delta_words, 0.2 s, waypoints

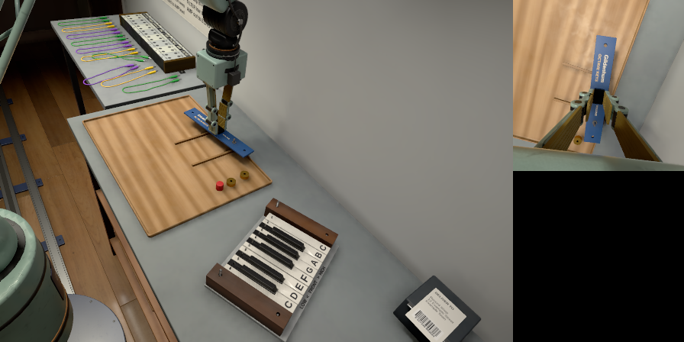R -37 655 889, 0 100 0, 69 0 72, 25. Base. Camera 732, 9 69 72, 99 -13 0

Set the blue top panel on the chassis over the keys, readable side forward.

R right 7 up 40 near 24 ccw 7 close 9 B500500500
